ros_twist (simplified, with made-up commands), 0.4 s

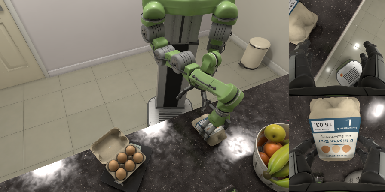R 627 81 57, 0 0 -100, -47 88 0, 103, tips 18 -60 147, 18 60 147, -18 61 147, -18 -60 147. L 448 6 44, 48 -36 -80, -60 -80 0, 126, tips 18 74 146, 18 -74 147, -18 -74 147, -18 74 147. Camera 1111 -242 860, -66 -1 -75, 0 100 -1

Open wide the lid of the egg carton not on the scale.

right_twist: {linear: {x: -0.001, y: -0.002, z: -0.020}, angular: {x: 0.00, y: 0.00, z: 0.00}}
right_gripper: {position: 0.096}
right_thumb: {thumb_x: 0.000, thumb_y: 0.000, thumb_z: 0.001}
right_index: {index_x: 0.000, index_y: -0.009, index_z: 0.000}
right_middle: {middle_x: 0.000, middle_y: -0.006, middle_z: 0.001}
right_ring: {ring_x: 0.000, ring_y: 0.002, ring_z: 0.000}
left_twist: {linear: {x: 0.026, y: 0.015, z: -0.014}, angular: {x: 0.00, y: 0.00, z: 0.00}}
left_gripper: {position: 0.126}
left_thumb: {thumb_x: 0.000, thumb_y: 0.000, thumb_z: 0.000}
left_index: {index_x: 0.000, index_y: 0.000, index_z: 0.000}
left_middle: {middle_x: 0.000, middle_y: 0.000, middle_z: 0.000}
left_ring: {ring_x: 0.000, ring_y: 0.000, ring_z: 0.000}
